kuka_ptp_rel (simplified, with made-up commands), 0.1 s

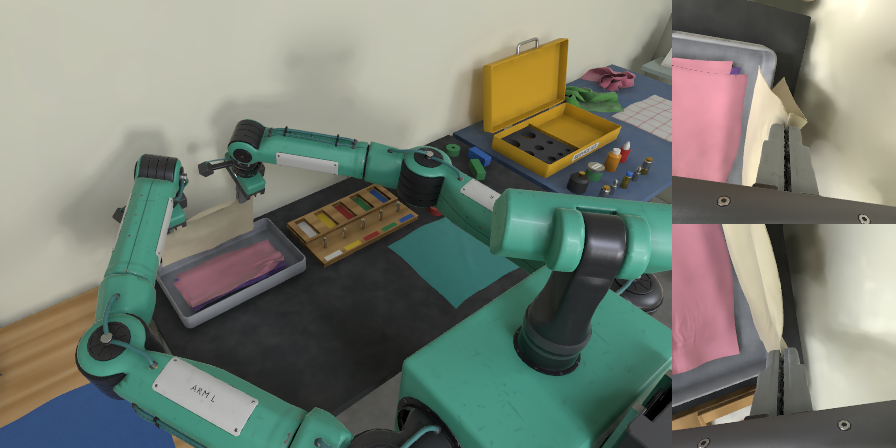R joints 97 -6 -91 38 80 -79 -45, 823 60 1007, 37 0 -93, 93 1 37, 2. L joints 93 31 -81 65 -104 81 -55, 819 251 1008, 38 -1 -93, 93 1 38, 2. Torso joints 560. Base. Camera -89 434 1748, 61 -44 -65, -59 -81 0

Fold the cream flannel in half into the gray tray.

R: PTP_REL {A1 -0.15, A2 0.61, A3 -0.92, A4 1.48, A5 0.38, A6 0.56, A7 1.00}
R: GRIP(0.2)
L: PTP_REL {A1 -0.50, A2 0.46, A3 -0.13, A4 0.91, A5 -0.26, A6 -0.40, A7 0.52}
L: GRIP(0.2)
